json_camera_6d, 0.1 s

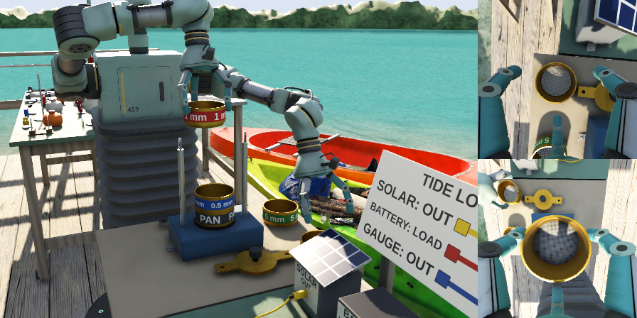R -88 -125 1081, 9 99 6, -99 8 14, 99, tips 0 -61 147, 49 28 147, -48 28 147. L 200 131 1080, 17 98 -3, -56 7 -82, 122, tips 0 70 147, 60 -35 147, -60 -34 147. Base. Camera 579, 0 -95 -31
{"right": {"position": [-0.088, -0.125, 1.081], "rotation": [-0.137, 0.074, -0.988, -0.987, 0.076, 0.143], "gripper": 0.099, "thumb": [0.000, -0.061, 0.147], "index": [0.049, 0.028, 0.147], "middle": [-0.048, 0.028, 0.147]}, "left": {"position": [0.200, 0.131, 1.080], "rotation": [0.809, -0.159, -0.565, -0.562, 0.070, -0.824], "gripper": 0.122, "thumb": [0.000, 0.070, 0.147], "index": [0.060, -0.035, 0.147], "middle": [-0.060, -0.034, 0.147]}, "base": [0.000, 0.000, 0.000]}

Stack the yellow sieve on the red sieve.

{"right": {"position": [-0.066, -0.069, 1.098], "rotation": [-0.149, 0.069, -0.986, -0.985, 0.083, 0.154], "gripper": 0.084, "thumb": [0.000, -0.047, 0.147], "index": [0.029, 0.016, 0.145], "middle": [-0.028, 0.017, 0.145]}, "left": {"position": [0.199, 0.131, 1.080], "rotation": [0.809, -0.159, -0.566, -0.562, 0.070, -0.824], "gripper": 0.123, "thumb": [0.000, 0.070, 0.147], "index": [0.060, -0.035, 0.147], "middle": [-0.060, -0.035, 0.147]}, "base": [0.000, 0.000, 0.000]}
